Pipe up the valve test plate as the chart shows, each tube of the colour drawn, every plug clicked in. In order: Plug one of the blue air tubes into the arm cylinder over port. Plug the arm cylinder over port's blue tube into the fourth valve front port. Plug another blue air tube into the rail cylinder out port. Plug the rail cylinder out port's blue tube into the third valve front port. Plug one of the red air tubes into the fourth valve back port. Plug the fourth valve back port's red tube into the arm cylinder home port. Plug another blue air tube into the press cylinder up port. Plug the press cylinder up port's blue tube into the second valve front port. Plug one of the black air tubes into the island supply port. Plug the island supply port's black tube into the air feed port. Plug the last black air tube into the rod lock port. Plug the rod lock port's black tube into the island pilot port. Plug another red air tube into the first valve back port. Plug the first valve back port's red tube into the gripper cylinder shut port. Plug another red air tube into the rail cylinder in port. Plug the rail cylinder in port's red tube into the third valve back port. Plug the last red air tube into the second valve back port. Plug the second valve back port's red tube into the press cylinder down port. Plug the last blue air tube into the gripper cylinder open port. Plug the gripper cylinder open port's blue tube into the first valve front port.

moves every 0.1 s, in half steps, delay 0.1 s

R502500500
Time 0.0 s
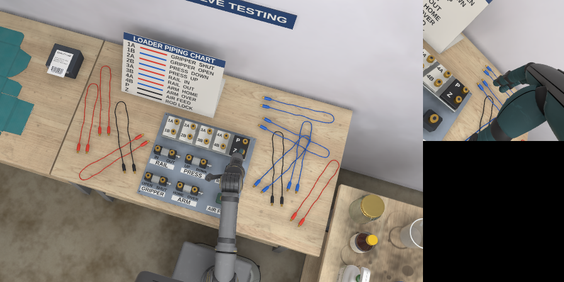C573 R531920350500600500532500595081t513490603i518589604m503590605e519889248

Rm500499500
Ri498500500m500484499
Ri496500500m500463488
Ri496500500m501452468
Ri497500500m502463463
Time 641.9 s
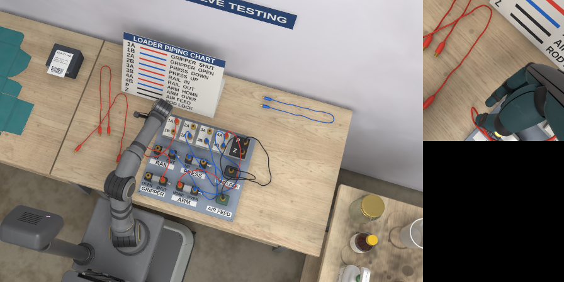C573 R444955392462571440496563577006t513526605i513552605m505536562e434898328

R437500497515428530500
R439500498517430533500
R439498498518430535500
R439498496518430535500
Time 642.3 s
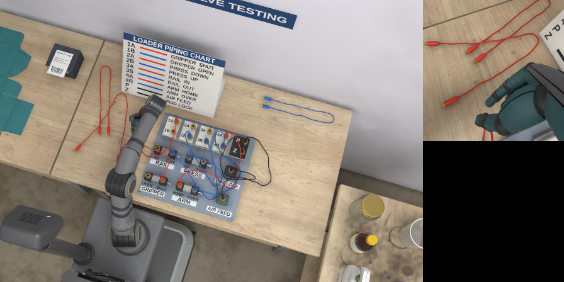C573 R434955391476571433456553572006t513526605i513552605m505536562e435900331

R444498495520432538500
R448502496521434540500e496518526
R453510497520438544500
R460524497517440547500
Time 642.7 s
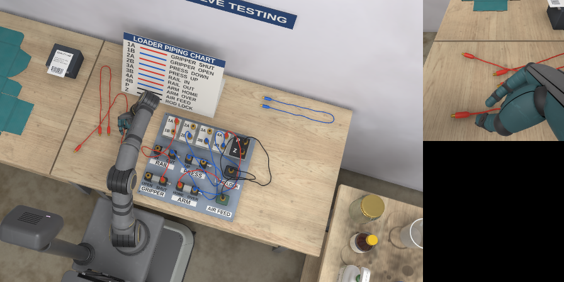C573 R425955391487574434422534553006t513526605i513552605m505536562e435902334

R467554498511446550500
R476586498501454549500
R485612501489470538500
R494622501480482524500
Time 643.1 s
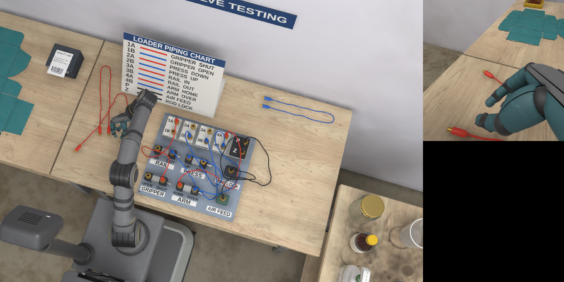C573 R419962390488576436404507527006t513526605i513552605m505536562e436909341

R500610502479494509500
R502588500483498502500
R502554500490500500500
hold
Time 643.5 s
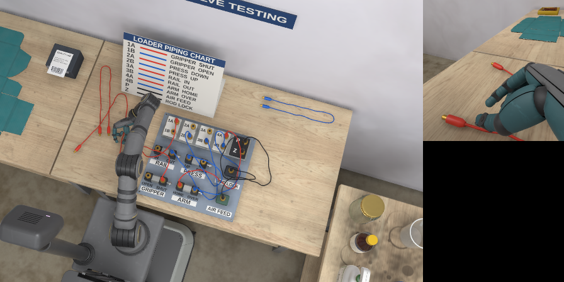C573 R418980390485567427402499519006t513526605i513552605m505536562e438921351

hold
hold
hold
R497506487502500500500
R494516474504500499500
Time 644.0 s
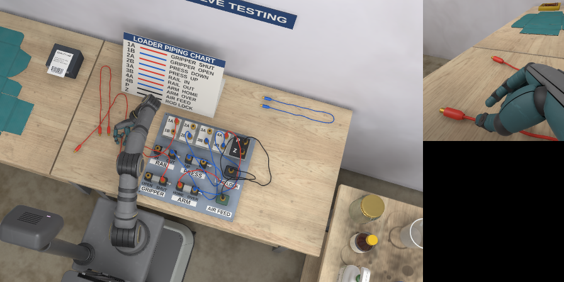C573 R418983390486565426402500519006t513526605i513552605m505536562e438923352

R491528459506500499500
R490536454509500498500
R494536464
R495528476
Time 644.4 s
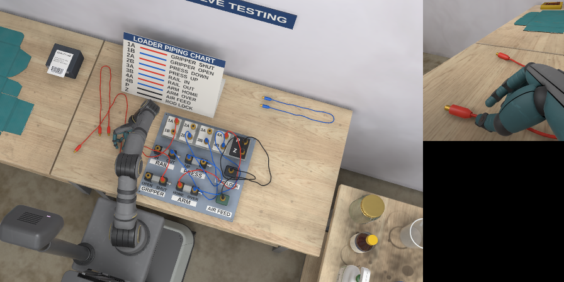C573 R417987386486568428402500519006t513526605i513552605m505536562e437919350

R498518489
hold
hold
hold
R502504499t498500499
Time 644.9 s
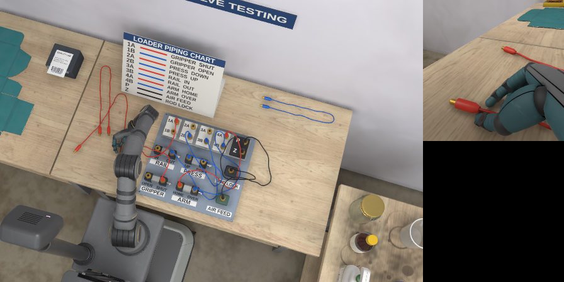C573 R416991383486569429402500519006t514526605i513552605m505536562e437918349

Rt498505499i500498500e493504502
Rt499506500i501496500
Rt499505500
Rt499504500i500495500
R500504498t498505500i500495500
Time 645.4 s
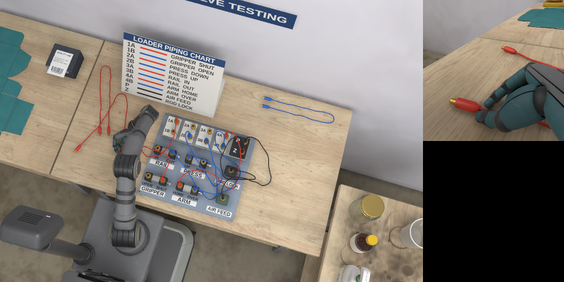C573 R416991383486569429402500519001t514530605i514550606m505536562e436918349

Rt498505500i500495500
Rt498505499i500494499
Rt499507499i501493498
Rt498507499i501493498
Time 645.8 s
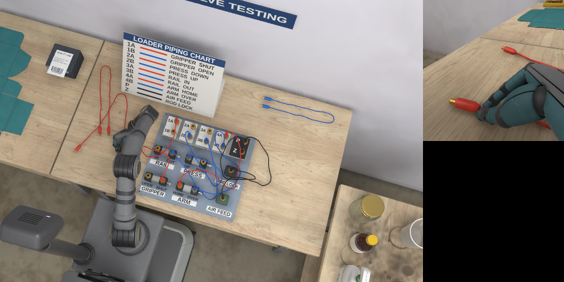C573 R416991383486569429402500519000t514532605i514546606m505536562e436918349

Rt499506499i501497499
Rt499507497i501492497m500500499
Rt499509497i501489497m500500497
hold
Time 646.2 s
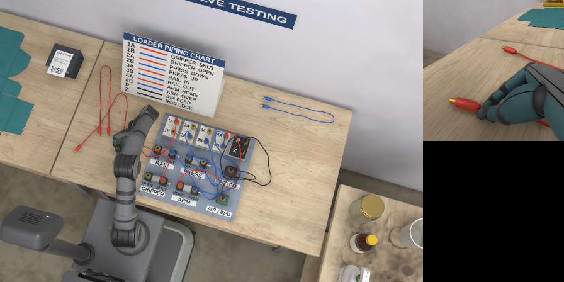C573 R416991383486569429402500519000t514534605i514547606m505536562e436918349

Rm500500497
Ri502490497m500500497
Rt499511497
Rm500500497
hold
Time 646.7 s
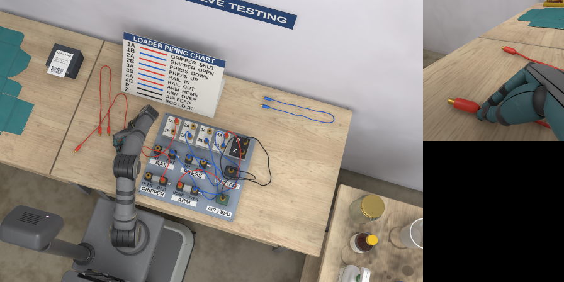C573 R416991383486569429402500519000t515533606i514545606m505536558e436918349

hold
Rm500501499
R500502498
R500496498
R500494498
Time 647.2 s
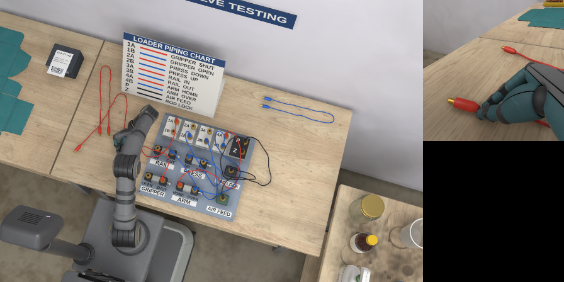C573 R416991383486569429402500519000t515533606i514546606m505537555e436918349

hold
R502494500t499510497
Rt499508497i501492497m500500501
R502498500
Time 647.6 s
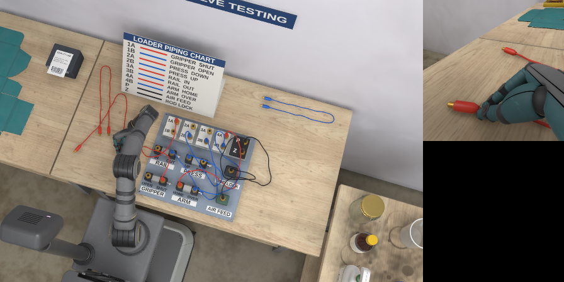C573 R416990383486569429402500519000t515533606i514546606m505537555e436918349

hold
Rm500500501
hold
R500488498
R502464499
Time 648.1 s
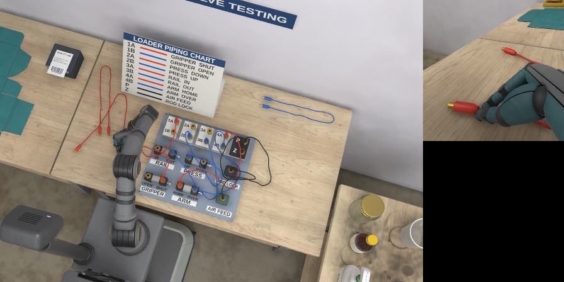C573 R416990383486569429402500519000t515532606i514544606m505537556e436918349

R502432499
R502398500
R504374501508498500500
R511356498521496497500
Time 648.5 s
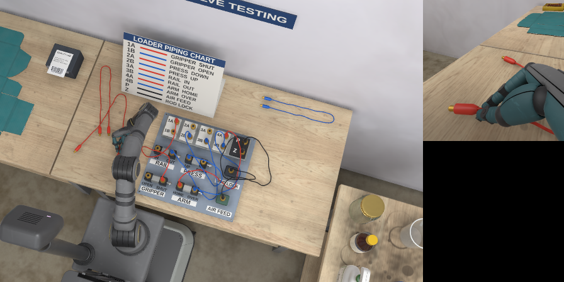C573 R416982383486569429402500519000t515532606i514544606m505537557e436914346

R529354499541494493500
R556366499558492491500
R582390503570490490500
R605416507577488490500t499510497i501492498
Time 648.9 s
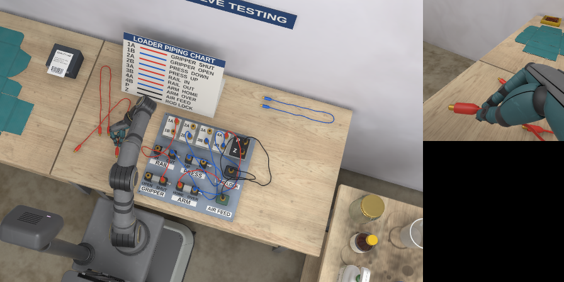C573 R419960383490581442401500517000t515532606i514544606m505537557e436903334

R617440508578488490500t499511497
R625462509578488490500t499512497i501491497
R624482507580490490500m500500499
R616500507580490492500
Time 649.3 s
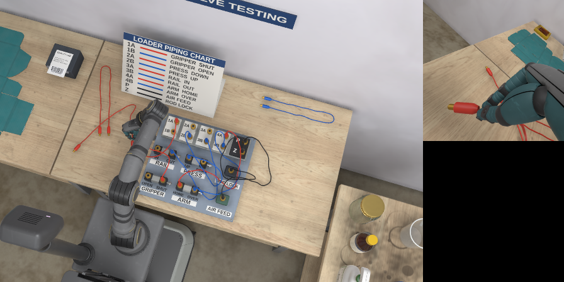C573 R437949386497598481401499510000t515533606i514546606m505537557e438895322

R596524504573490495500
R565562503559492496500t499508497i501491497
R537584501540494497500
R516588500521496497500m500500501
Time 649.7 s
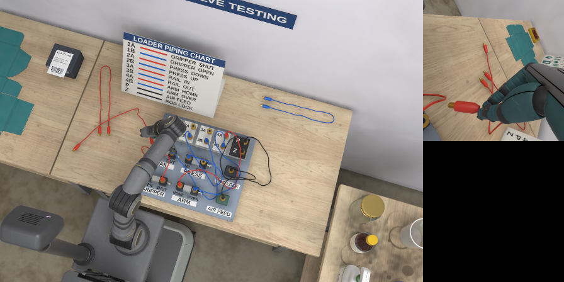C573 R453951388500597522400499504000t514534606i514547606m505537556e440892313

R506568499
R502542500
hold
hold
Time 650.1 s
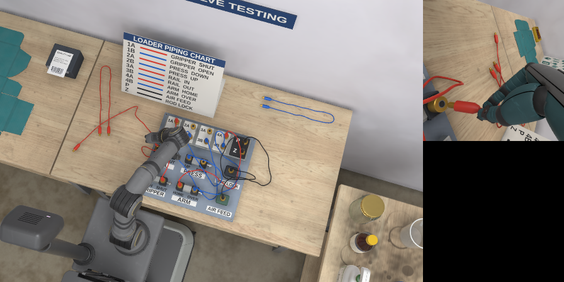C573 R455963388501595532400500503000t514533606i513546606m505537557e441893314

hold
hold
hold
R500502498
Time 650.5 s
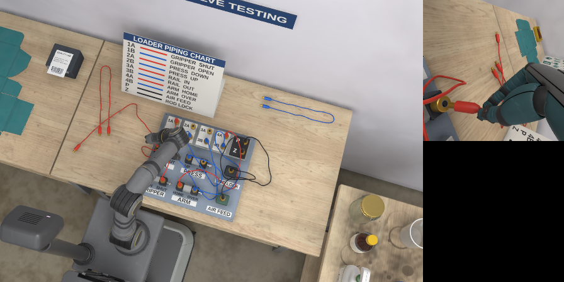C573 R455964388501595531400500503000t514533606i513546606m505537557e441893314

R499506498
R499508498
R499510498
R500510500
R502510500
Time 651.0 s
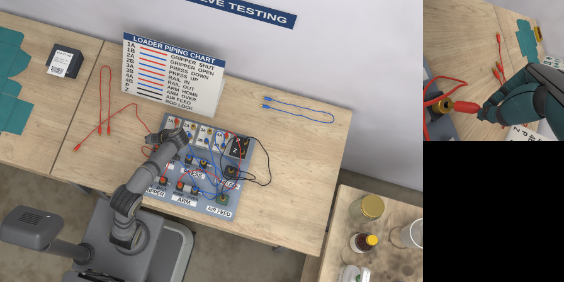C573 R455965388501595531400500503000t514533606i513546606m505537557e441893314

R502508499
R502508499
hold
hold
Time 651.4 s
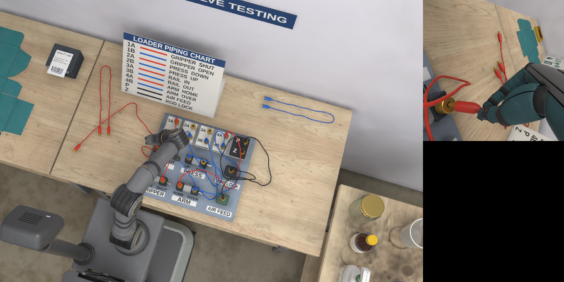C573 R455967388501595531400500503000t514533606i513546606m505537557e441893314

hold
hold
R503502495t499509497i502490497
R505500489t499510497
R508500483i502489497m500500499
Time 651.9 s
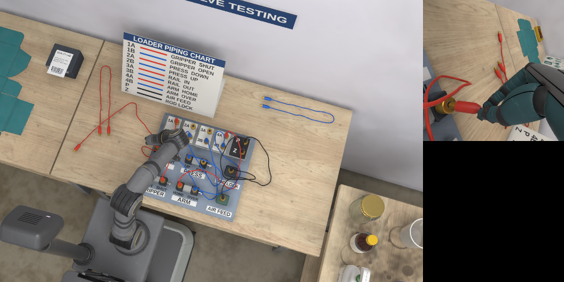C573 R455967388501595532400500503000t514534605i513546606m505537557e441893314

R509500480
R509502480
R509504481498500501500
R507506489485500501500
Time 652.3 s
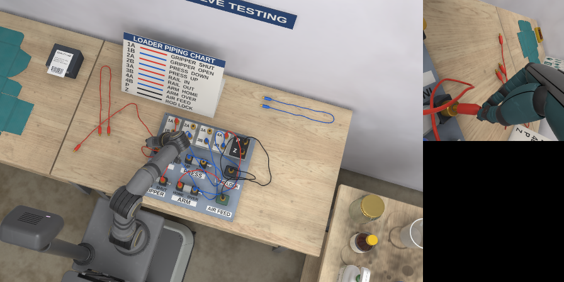C573 R456966385501595532400500503000t514533606i514545606m505537556e441892313

R504506499473500500500
R503506505463500501500
R500506508461500501500e506518553
R501506506471500501500
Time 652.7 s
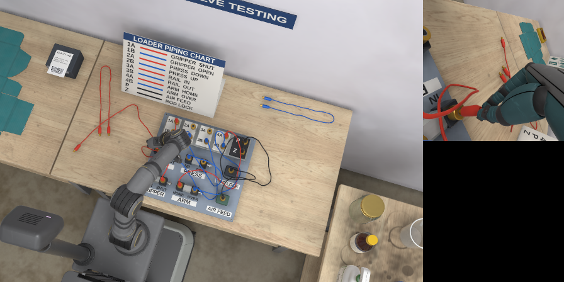C573 R457966383501598522400500503000t514533606i514545606m505537556e442893315

hold
hold
R502506499496500499500
hold
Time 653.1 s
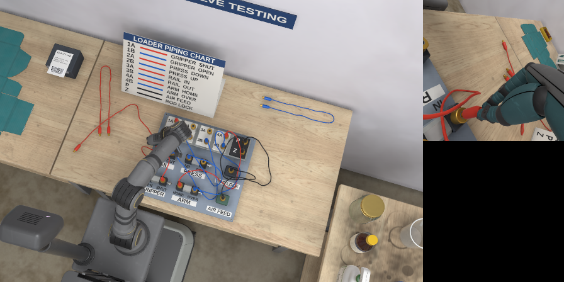C573 R457967384500600510400500503000t514533606i514545606m505537556e442895320

hold
hold
hold
R500508502
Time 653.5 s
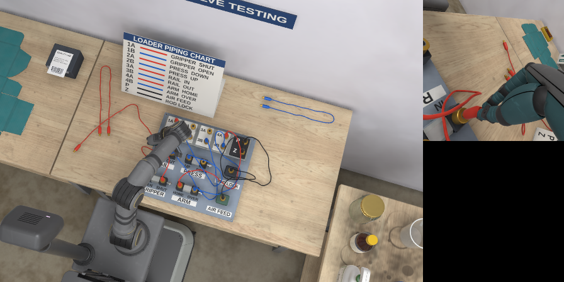C573 R457967383501600509400500503000t514533606i514545606m505537556e442895320

R497510503
R497516503
R500520502
R502524500
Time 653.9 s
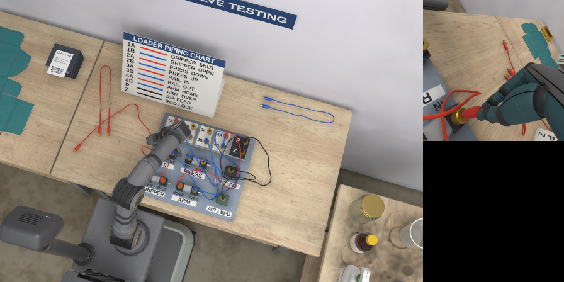C573 R456967384501600509400500503000t514533606i514545606m505537556e442895321

R502524500
R502528500
R501530502
R501530502
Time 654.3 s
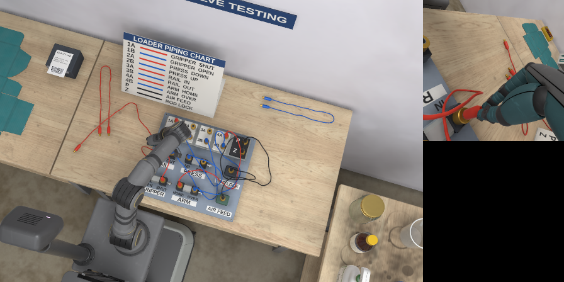C573 R456968384501600509400500503000t514533606i514545606m505537556e442895321

hold
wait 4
R502514500t500509497i501492497
R502506500t500503498i500498499m500499503
R502500500t499496499i499505500m500499506
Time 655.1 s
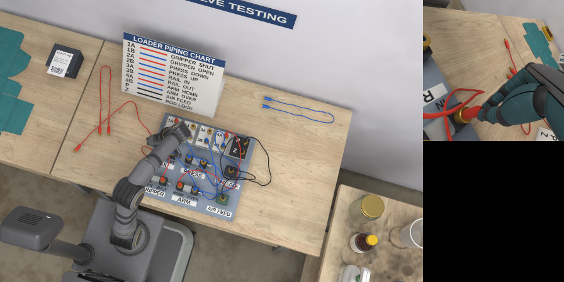C573 R456969384501600509400500503000t513532606i514545606m505537556e442895321

R503492497t500494499i499508500m500500506
R502474482t500494499i499511499
R497454468i499509497
R481428469494504501500t500498500i500504499m500500501
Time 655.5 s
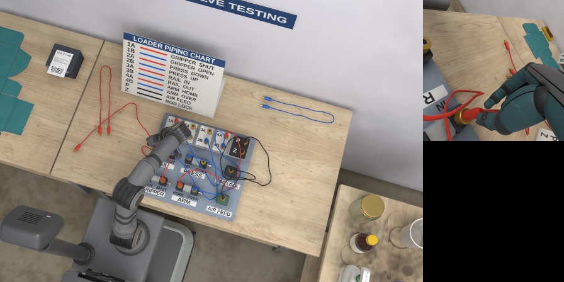C573 R456968383501600508400500503003t513528605i513550606m505537562e442895320

R459418482485510503500
R419434511466520504500i500499501
R383462534451530507500
R354488550442534509500
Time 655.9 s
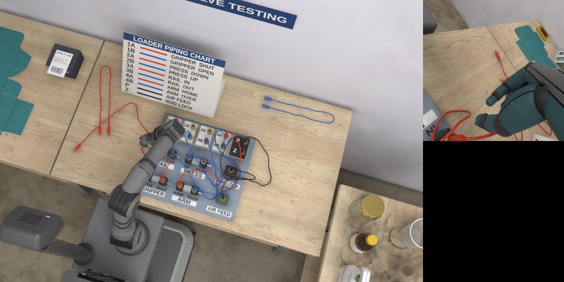C573 R449956380500600498400500509007t513526605i513554605m505537563e439892314

R343500553442534511500
R343502555445534514500
R343504553447534516500
R343504553448534518500
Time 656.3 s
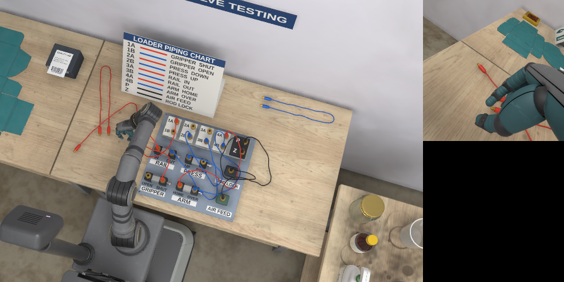C573 R424955387491594468404501528007t513526605i513553605m505537563e436895323

R343506553447534522500
R346510552446536526500
R354522550445538530500e470552565
R379554541447538533500
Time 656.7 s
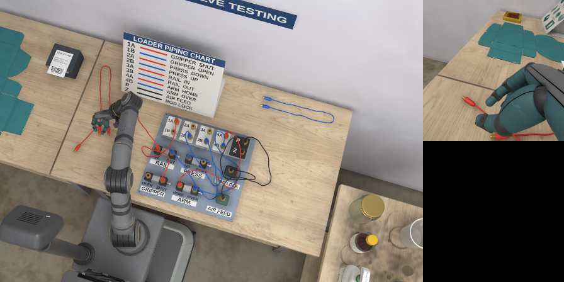C573 R398955395473579445411501545007t513526605i513553605m505537563e432902334

R408592532453536532500
R446620520467528525500
R475630510480518516500
R495614505
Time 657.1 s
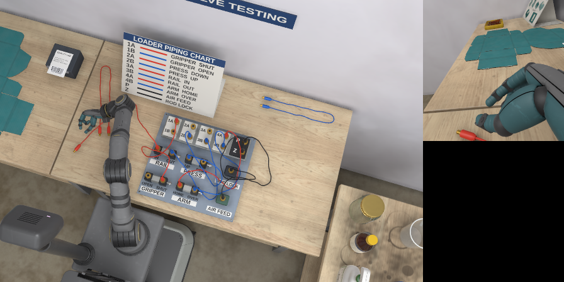C573 R382969400451558434420500560007t513526605i513553605m505537563e429911344

R502590500
R502556499
R502528499
hold
